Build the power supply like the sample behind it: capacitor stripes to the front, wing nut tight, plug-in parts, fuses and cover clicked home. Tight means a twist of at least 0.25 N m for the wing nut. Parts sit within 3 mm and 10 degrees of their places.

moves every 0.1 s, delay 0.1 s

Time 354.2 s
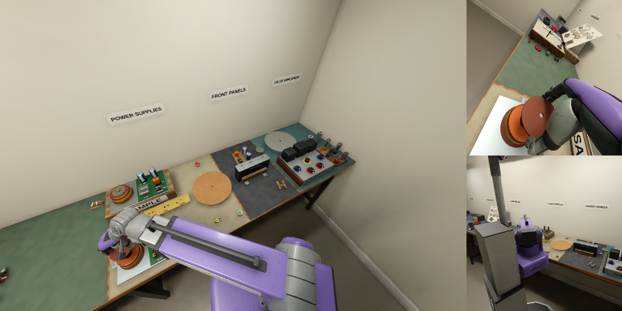C546 R383681291500600501402500483076t515501622i524592622m506593623r492529566l483531559e435627293

R500523499
hold
R501502501
hold
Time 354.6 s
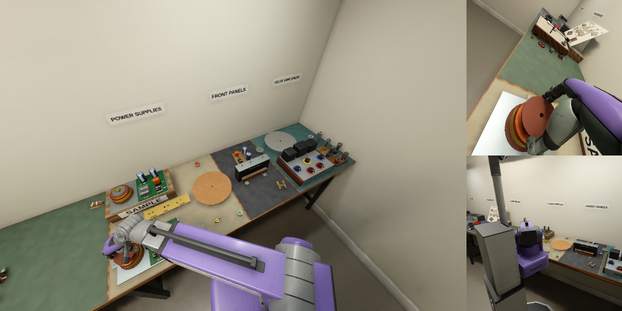C546 R382690291499600500402499483076t515501622i524592622m506593623r492529566l483531559e434636292

hold
hold
hold
Rt502508500
R502499500
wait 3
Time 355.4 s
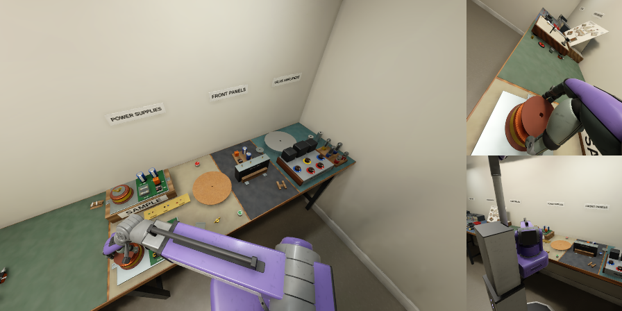C546 R382690291499600500402499483076t516501622i524592622m506593623r492529566l483531559e434636292

R500500501
R500502502500499500500t499508500
R500504503
R500504502
R500502501
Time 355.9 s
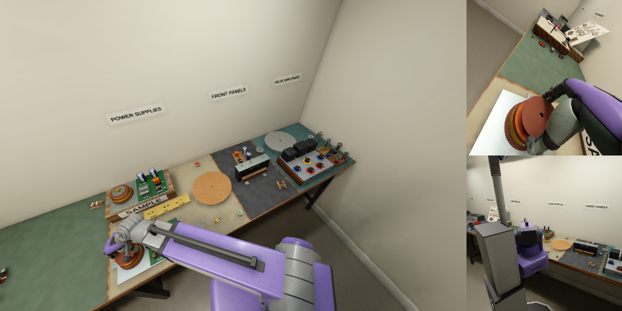C546 R382691292499600500402499482076t516502622i524592622m506593623r492529566l483531559e433637293

R501501501
hold
R501500500
R501500500
R501501500
